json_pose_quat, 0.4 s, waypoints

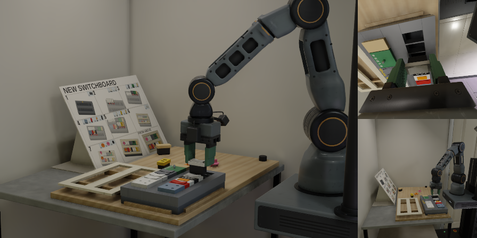R 354 163 109, 0 0 -100, -100 0 0, 48. Base. Camera -374 1537 504, 49 -85 -18, -86 -50 1
{"arm": {"position": [0.354, 0.163, 0.109], "rotation": [0.003, -0.706, 0.709, 0.001], "gripper": 0.048}, "base": [0.000, 0.000, 0.000]}

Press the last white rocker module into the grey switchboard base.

{"arm": {"position": [0.355, 0.163, 0.093], "gripper": 0.038}}
